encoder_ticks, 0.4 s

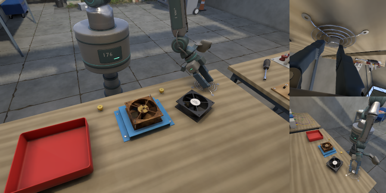R joints -35 57 106 -11 -31 14, 587 416 31, 55 50 -67, -57 81 13, 38. Torso joints 254. Camera 1027 -149 503, -67 30 -68, 40 92 1
1652,2697,3254,1925,1694,2212,38,254

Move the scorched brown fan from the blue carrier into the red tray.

1674,2651,3295,1886,1696,2187,38,254
